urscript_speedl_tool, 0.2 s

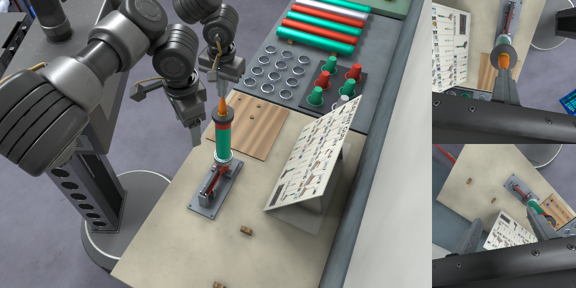R -77 597 470, 0 100 0, -45 0 89, 75. L 0 681 657, 0 100 0, -89 0 46, 0. Base. Camera 1109, -2 82 58, 100 2 0

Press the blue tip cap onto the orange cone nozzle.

speedl(in_tool([0.000, 0.000, 0.000, 0.00, 0.00, 0.00]), a=5) # right
rq_move(81) # right
speedl(in_tool([-0.051, 0.020, -0.066, 0.01, 0.00, -0.34]), a=5) # left
rq_move(255) # left
set_base([0.000, 0.000, 0.00])
